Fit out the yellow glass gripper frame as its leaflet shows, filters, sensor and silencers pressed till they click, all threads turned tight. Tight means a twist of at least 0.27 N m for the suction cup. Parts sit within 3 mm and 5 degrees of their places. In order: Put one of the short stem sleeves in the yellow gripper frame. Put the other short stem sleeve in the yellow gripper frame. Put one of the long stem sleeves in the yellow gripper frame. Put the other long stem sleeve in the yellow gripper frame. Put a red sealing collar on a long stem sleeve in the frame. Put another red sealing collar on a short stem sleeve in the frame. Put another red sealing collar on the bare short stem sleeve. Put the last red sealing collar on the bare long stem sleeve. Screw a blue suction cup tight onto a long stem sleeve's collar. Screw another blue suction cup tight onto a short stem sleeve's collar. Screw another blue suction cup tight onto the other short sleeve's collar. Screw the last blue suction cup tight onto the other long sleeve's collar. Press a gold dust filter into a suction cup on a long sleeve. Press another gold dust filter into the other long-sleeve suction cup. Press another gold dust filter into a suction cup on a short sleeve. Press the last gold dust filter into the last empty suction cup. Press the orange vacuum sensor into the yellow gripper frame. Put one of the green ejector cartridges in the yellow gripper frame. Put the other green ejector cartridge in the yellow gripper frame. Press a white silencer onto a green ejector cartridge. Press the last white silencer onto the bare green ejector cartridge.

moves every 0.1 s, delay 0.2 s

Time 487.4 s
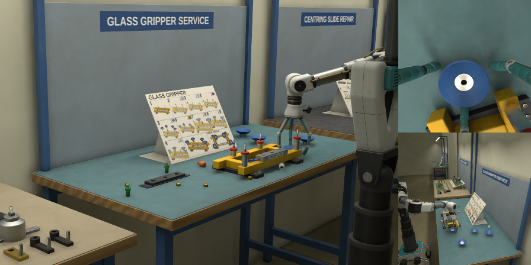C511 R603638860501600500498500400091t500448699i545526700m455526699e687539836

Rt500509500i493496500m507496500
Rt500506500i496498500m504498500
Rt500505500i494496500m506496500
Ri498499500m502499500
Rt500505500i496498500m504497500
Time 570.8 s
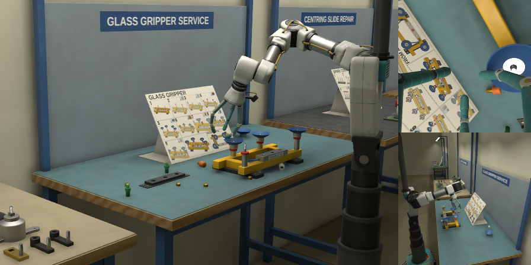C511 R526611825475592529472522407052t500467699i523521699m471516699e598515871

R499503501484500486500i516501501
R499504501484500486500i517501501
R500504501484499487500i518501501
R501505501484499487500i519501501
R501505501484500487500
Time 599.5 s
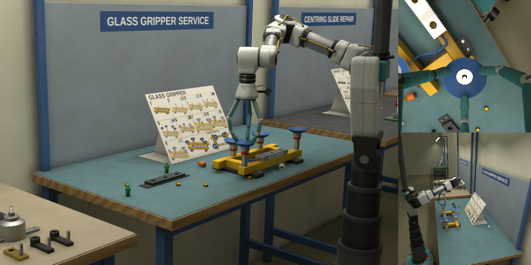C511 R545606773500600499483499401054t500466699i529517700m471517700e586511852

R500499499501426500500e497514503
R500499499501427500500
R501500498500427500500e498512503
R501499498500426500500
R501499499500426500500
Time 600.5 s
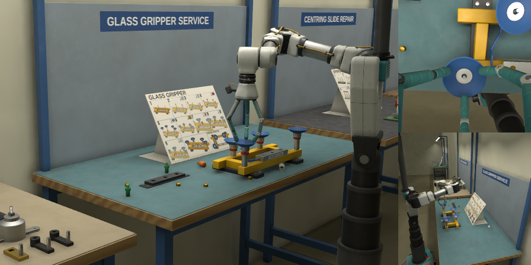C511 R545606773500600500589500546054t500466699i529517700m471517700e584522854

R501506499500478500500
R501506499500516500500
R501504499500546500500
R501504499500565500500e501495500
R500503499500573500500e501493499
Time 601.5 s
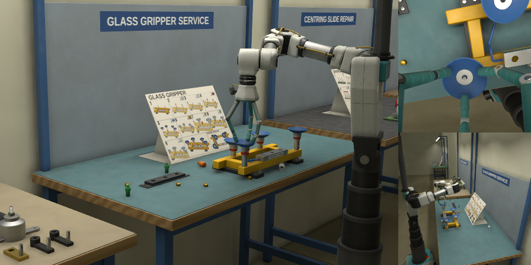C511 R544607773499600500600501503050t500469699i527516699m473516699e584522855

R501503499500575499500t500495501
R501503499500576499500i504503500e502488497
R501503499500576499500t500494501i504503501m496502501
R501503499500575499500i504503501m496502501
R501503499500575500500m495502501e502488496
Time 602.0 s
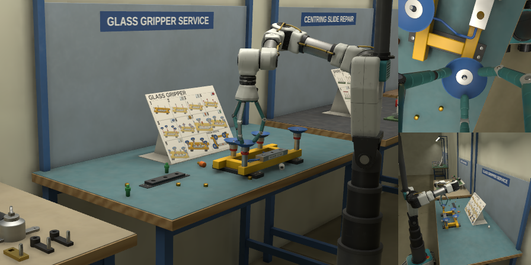C511 R544607772500600500548500412051t500469699i527516699m472516699e585517853

R501503499500575500500t500493501i504504501
R502503499500575500500i505504501e503485495
R502503499500575500500
R502503499499576500500t500492502m495503502e504484494
R502503499499576500500m494503502
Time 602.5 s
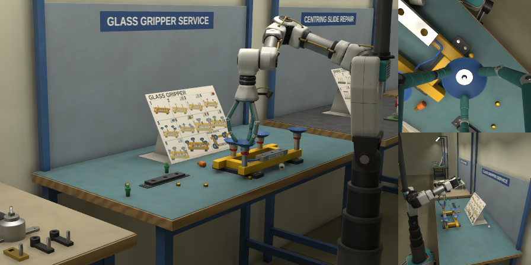C511 R544607772500600500443500418051t500468699i528516699m472516699e586510851

R502503499500575500500e504482491
R502503499500575499500t500491501i506504501
R502504499500575499500e504480488
R502504499500575500500i506504502m494504502e505479487
R502503498500575500500m493504502e506478485
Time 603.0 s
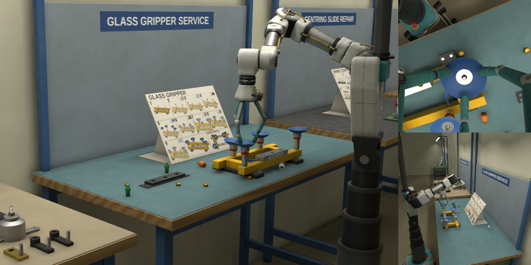C511 R544607773500600500401500515051t500468700i528516699m472516699e587503847

R502503498500575500500t500491501
R501504498500572500500
R501504498500551500500t500490501i506505501m492504501e504486487
R501504498500527500500e502492492
Rm492505501
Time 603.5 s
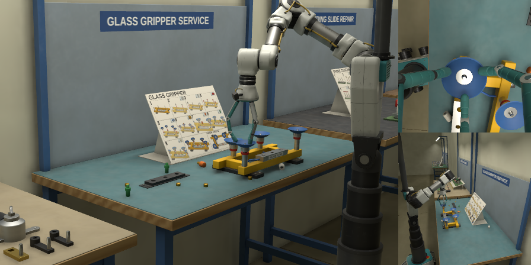C511 R544607773500600500468500595052t500467699i528516699m472516700e590493841

hold
Ri506506502
Rt500490502m491505502
R501501498500501499500i507506502
R501497498t500489502
R501496498500488499500m491505501
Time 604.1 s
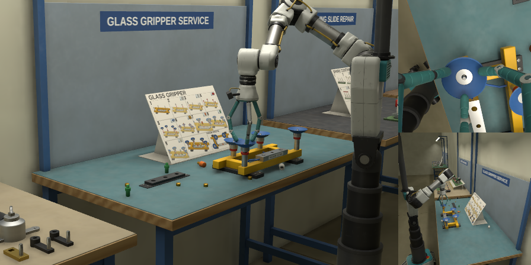C511 R544607773499600500490500600052t500467699i528516700m472516699e591490839

R501496498500464500500t500490501i507506501m491505501
R501499498500443500500e494520517
R500499499500432500500t500506499i503501500m504498499
R500499499500428500500t500509499i496496499m507496499e494522516
R501499498500427500500t500508499i494495499m507496499
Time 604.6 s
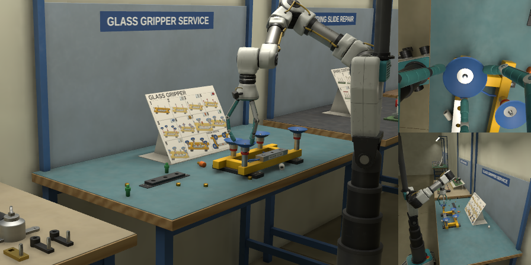C511 R544606773500600500448500586072t500457701i535522701m463521701e590494842

R501500498500426500500t500504499i495496499e495522514
R501499499500426500500
R501499499500426500500e495522511
R501499499500426500500
R500500498500426500500e496518508
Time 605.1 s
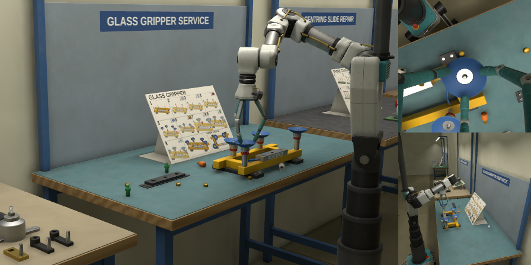C511 R544606773500600500400500493055t500467699i529517700m470517700e587503848

R500500499500426500500
R500500499500426500500
R501499498500426500500e497517506
R501499498500427500500
R501499498500427501500e498513504
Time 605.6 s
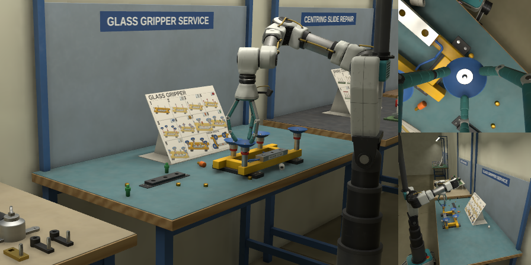C511 R544606773500600500462500407055t500467699i529517700m470517700e586512852

R501499499500426501500
R501500499500426500500
R500499499501426500500e498512503
R500500498501426500500
R501499498500426501500
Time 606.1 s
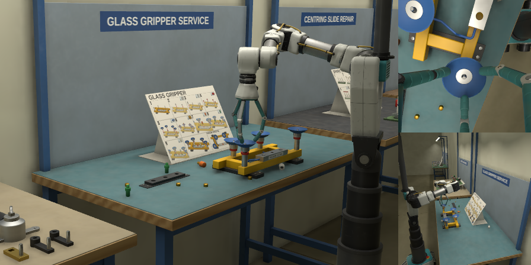C511 R545606773500600499566499425055t500467699i529517700m470517700e585518854

R501500498500426500500e499513504
R501499500500427500500
R500499499500426500500e499510502
R501499498500426500500
R501500499500426500500e499508501
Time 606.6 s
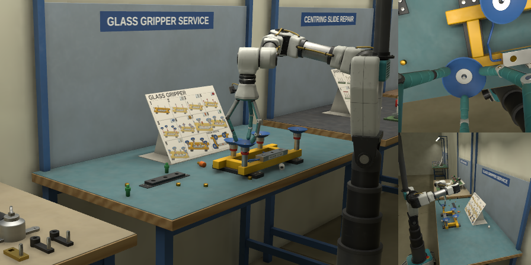C511 R545606773500600500597500525055t500467699i529517700m470517700e584524855

R501502499500440500500
R500505498500463500500
R500507498500497501500
R500505499500532500500
R501504499500557500500e501497501
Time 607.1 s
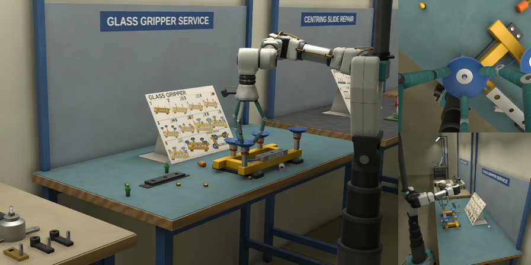C511 R544607773500600500545500590053t500467699i529517699m471516699e583527855

R501503499500570500500t500498501e501492499
R501503499500574500500
R501503499500575500500t500497501
R501503499500575499500t500496501i502502501m497501501e501493499
R501503499500575499500
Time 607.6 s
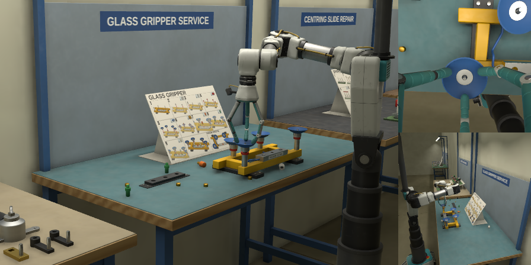C511 R544607772499600500597501525050t500469699i528515699m473516699e584525855

R501503499500576499500m496501501e501491498
R501503499500576499500t500495501i503503501m496502501
R501503499500575499500e501488496
R501503499500575499500i504503501m495502501
R501503499500575499500t500494502i504504501
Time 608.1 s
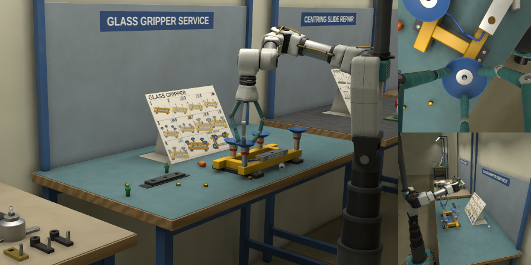C511 R544607772500600500566500425050t500468699i527515699m473516699e584521854

R501503499500576499500e502490498
R501503499500576500500m494503501
R501503499500575500500t500493501i505504501
R501504499500575500500e503488498
R501504500499575500500t500492501e503487497
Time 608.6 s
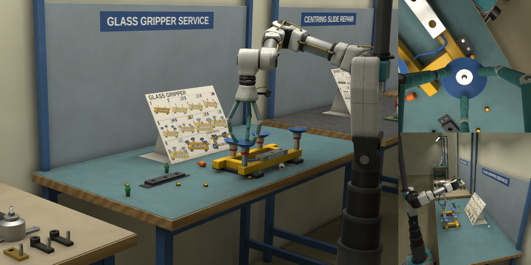C511 R544607772500600500462500408051t500468700i528516699m472516699e585515852

R502504499500576500500i506505501m494504501e503486496
R502504499500575500500t500492501e503485495
R502504499500575500500e503484493
R502503499500575500500t500491501e504483493
R502503499500576500500m493504501
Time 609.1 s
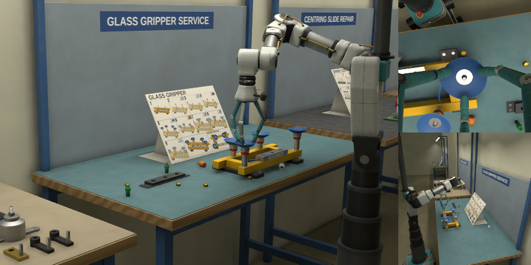C511 R544607773500600500400500492051t500468699i528516699m472516699e586509850

R502503499500576500500t500490501i507505501m493504501e504483491
R502503498500575500500
R502503498500575500500t500490501e505480488
R501503498500562500500t500489501i507506501m492504501
R501503498500539500500
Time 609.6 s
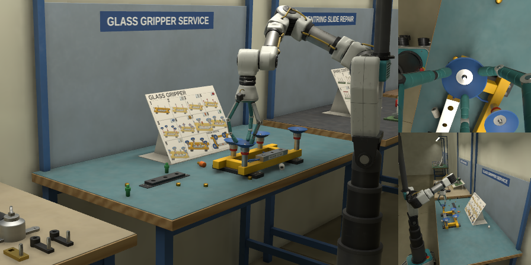C511 R544607773500600500449500586051t500468699i528516699m473516699e588501846

Rm491504502
Rt500488502
Ri507507502m491505502
Ri508507502
R501502498t500488502m490505502
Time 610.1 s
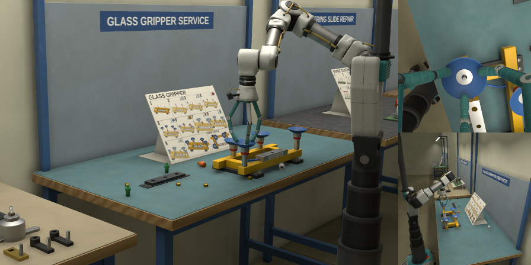C511 R544607773500600500490500600051t500468699i528516699m472516699e589496843

R501499498
R501495498500497500500t500487502
R501495498500476500500i508507501m490505502
R501497498500453500500e497514511
R501499499500436500500t500505499i498498499m502499499
R500499499500429500500t500510499i494495499m507497499e495521513
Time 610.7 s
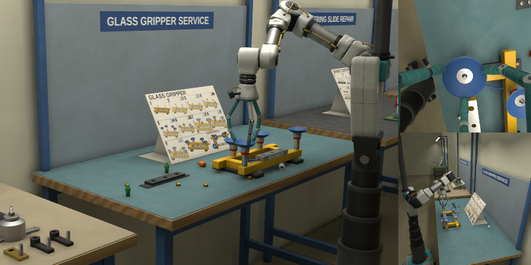C511 R545606772500600500475500597072t500456701i535522701m463520701e589497844

R501499499500427500500t500510498i494495499m508496498
R500499498500426500500t500505499m505498499e495521510
R501500499500426500500i498498500
R500500499500426500500e496519508
R501500499500427500500
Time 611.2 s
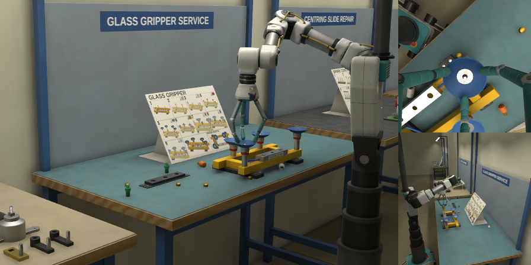C511 R545606772500600500403500525055t500466699i530518699m470517699e587505849

R501499498500426500500e497516506
R501499498501426500500
R501499498501426500500
R500500499500426500500e498514505
R500499499500426500500
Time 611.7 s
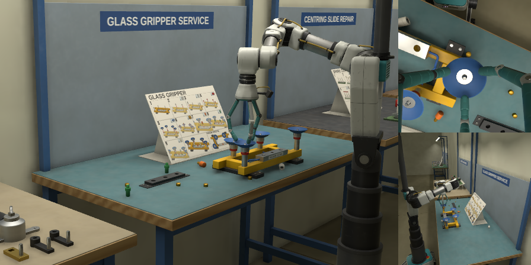C511 R545606773500600500434500425054t500466699i529517700m471517699e585513852

R501499499500427500500
R501499499500427501500e498513503
R500500499500426501500
R501500499500426500500
R501499498500426500500e498512502
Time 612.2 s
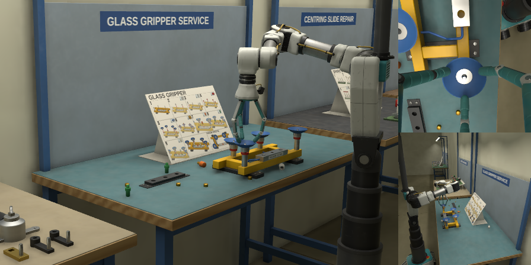C511 R544606773500600500537500407054t500466699i529517700m471517699e584519854

R501499498500426500500
R500499499500426501500
R501500499500426500500e499510502
R500500499500426500500
R500499498500426500500
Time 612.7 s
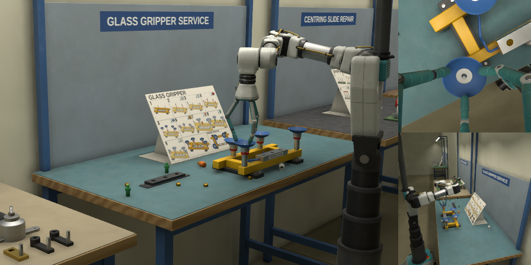C511 R545606773500600500600500492054t500466699i529517700m471517699e584524855

R501499498500426501500e499509501
R501500498500431501500
R501503499500451500500
R501507499500478500500
R500506499500515500500
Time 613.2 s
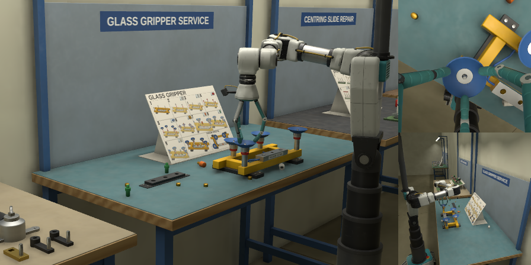C511 R545606773500600500554500584054t500466699i529517700m471517699e583528855

R501504499500546500500e500497500
R501503499500565500500i501501500e501493500
R501503499500573500500t500498501i501502500m498500501
R501503498500575500500
R500503499500575499500t500497501i502503500m497500501e500494498
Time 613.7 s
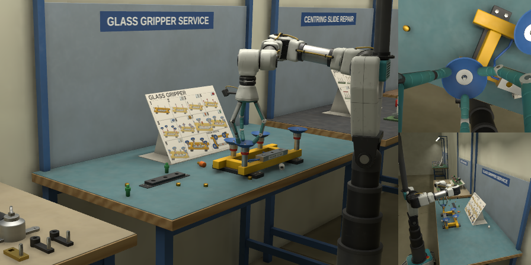C511 R545607773500600500583500555051t500468699i528515699m473516699e583528856

R500503499500575499500i502503501
R501503499501575499500t500496501i503503501m496501501
R501503499500575499500e501493499
R501503499500575499500t500495501
R501503499500576499500i504503501e501489497
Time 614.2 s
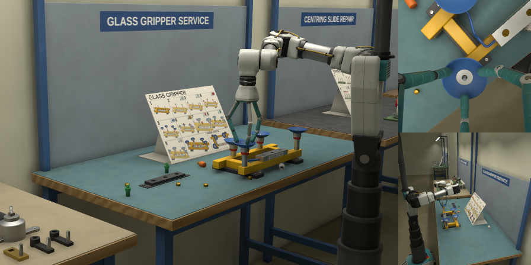C511 R544608772499600500587500451050t500469699i527516699m473516699e584525855

R501503499500576499500t500494501m495501501
R501503499500576499500
R501503499500575500500i505504502m495502502e502492500
R501503500500575500500t500494502
R501503499500575500500t500493502m494503502e502489498
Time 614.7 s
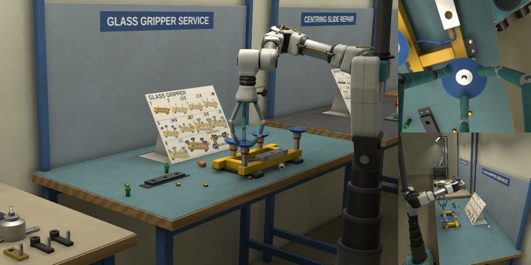C511 R544608772500600500494500400050t500468699i527516699m472515699e584520854

R501503499500575499500i506505501
R501504499500575499500t500492501e502487496
R502504499500575500500e503486497
R502504499500576500500i507505501m493504501e503487497
R502504499500576500500t500492501e503487496
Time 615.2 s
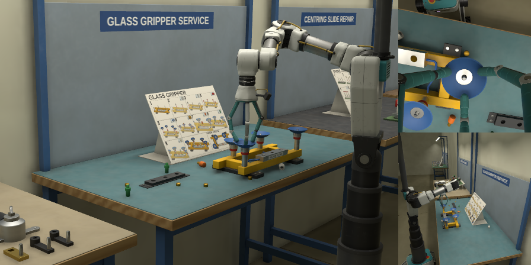C511 R544607772500600500408500460050t500468700i527516699m473515700e585515852

R502503499500575500500t500491501i507505501e503487496
R502503499500575500500m492504501
R502503499500575500500t500490501i507506501e504484495
R502503499500575500500i508506501
R502503498500571500500m491504501e504482491
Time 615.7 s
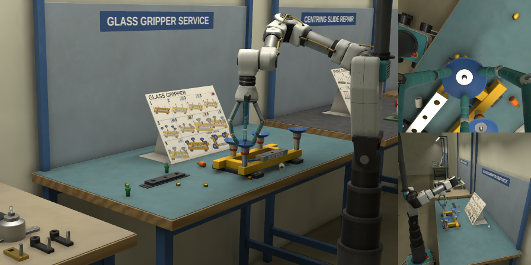C511 R544608773500600500423500564050t500468699i528516699m473516700e586508850

R501503498500551500500t500490501
R501503498500528500500t500489501
Rm490505501
hold
Rt500488502i509507502
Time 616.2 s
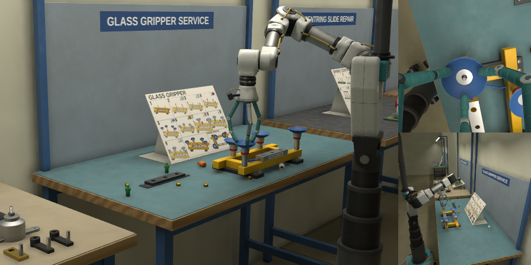C511 R544608773500600500490500599051t500468699i528516699m473516699e587502847

Rm489505502
R501501498m489506502
R501497498
R501495498500487499500t500487502i510507502
R501496498500464499500
R501499499500443500500t500498500e497515509
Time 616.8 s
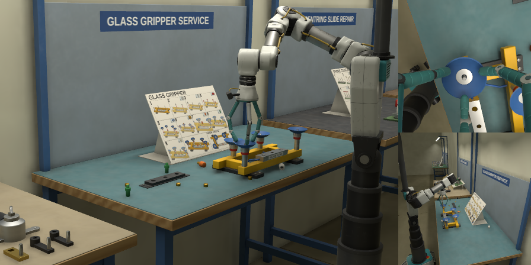C511 R544607773500600500490500599057t500465700i530518700m470517700e588501847

R500499499500432500500t500509499i501500500m505497499
R501499499500427500500t500510499i494495499m508496499
R501499498500426500500t500507499i492494499m508496499e496519508
R501500499500426500500
R500499499500426500500i497498499
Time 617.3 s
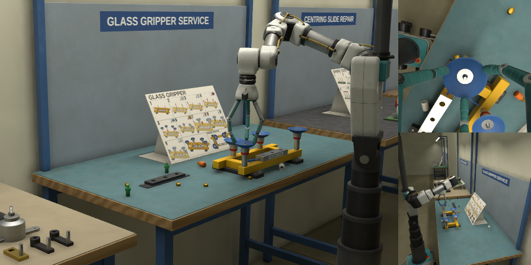C511 R545606772500600500417500556061t500465700i533520701m468518700e586507850

R501500499500426500500e498517508
R500499498500426500500
R501499498500427500500
R501499498500427500500e498515505
R501500499500426500500
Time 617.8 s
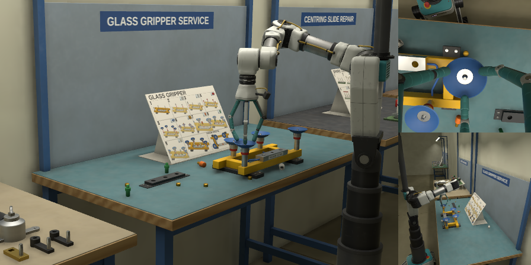C511 R545606772500600500413500450055t500466700i529517699m470517700e585515853

R500499499500426501500e499511504
R500500499500426500500
R500499499500426500500
R501500499500426500500e499511503
R501499499500426501500
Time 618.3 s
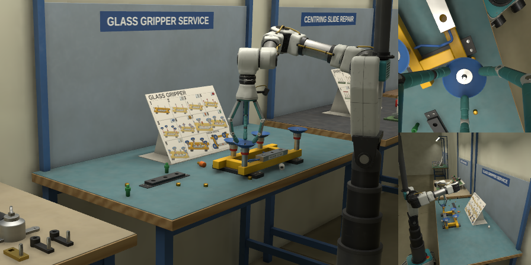C511 R545606773500600500505500400055t500466700i529517699m470517700e584521854

R501499498500426501500
R501499498500426501500
R500499498500427500500e499508501
R500500499501427500500
R501499498500426500500
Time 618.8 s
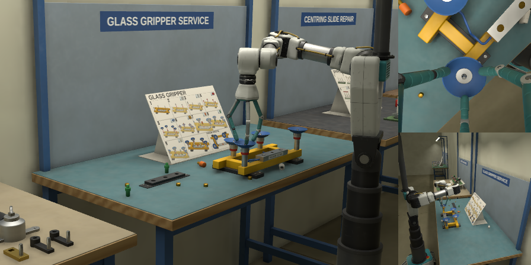C511 R545606773500600499592500460055t500466700i529517699m470517700e584526855

R501500498500426501500
R501499499500426501500e500508502
R501500499500426500500
R500501498500439500500
R500505498500463500500
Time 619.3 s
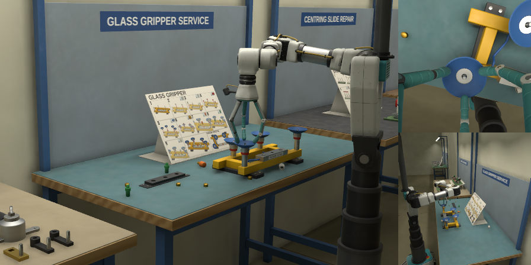C511 R545607773500600500577500564055t500466700i529517699m470517700e583530856

R500507499500497500500
R501506499500532500500e501500502
R501505499500558500500e501494500
R501504499501570500500
R501504499501574499500t500497501
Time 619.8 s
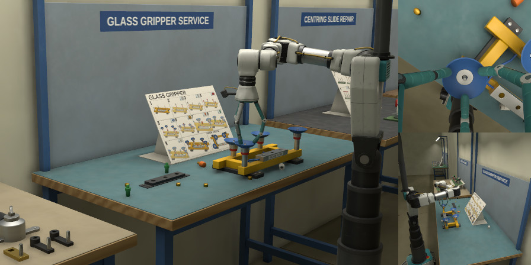C511 R544608772500600499562501578050t500469699i528516699m473516699e583532856

R501504499500575499500t500496501i502502501
R501505499500576499500m497501501
R501505499500576499500t500495501
R501505499501576499500m496501501e501491499
R501505499500576499500t500494501i503503501e501488498
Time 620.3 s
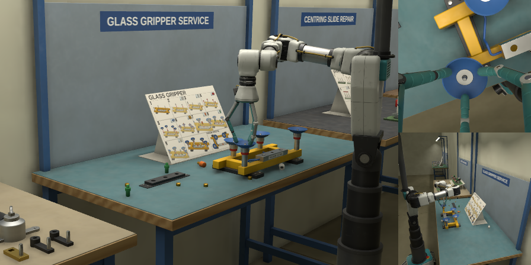C511 R544608772500600499598500481050t500469699i528515699m473516699e583529856

R501505499500576499500m495501501
R501506499500576499500t500494501i503504501
R501506499500575499500t500493501i504504501
R501506499500575499500m495502501e501493499
R501506499500576499500i505505501m494503501e501493499
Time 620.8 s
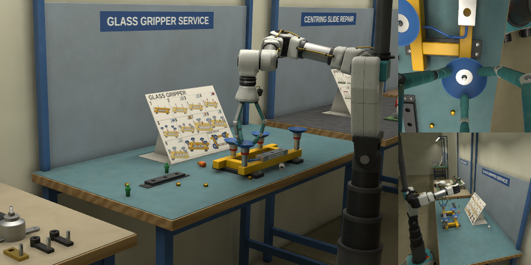C511 R544608772499600500526500403050t500468699i527515699m473516699e584525855

R501507500500576499500t500493502i505506502e501491498
R501507500500572499500t500492502
R502507500500565499500i506507502m493503502
R502507499499559500500m492503502
R502507499500556500500t500490502m490502502
